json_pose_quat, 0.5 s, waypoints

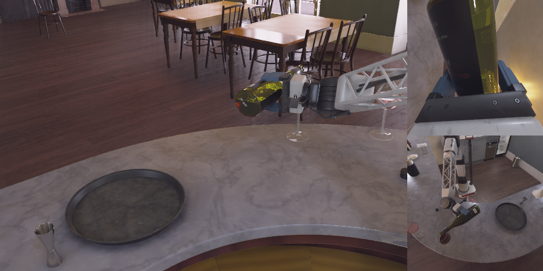R 893 -154 1295, 82 58 -1, -1 4 100, 79. Camera 76 517 1709, 78 -43 -46, -51 -86 -6
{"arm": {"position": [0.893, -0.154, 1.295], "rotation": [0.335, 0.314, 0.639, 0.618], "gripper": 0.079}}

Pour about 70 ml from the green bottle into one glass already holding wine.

{"arm": {"position": [0.893, -0.154, 1.301], "rotation": [0.331, 0.317, 0.632, 0.625], "gripper": 0.069}}
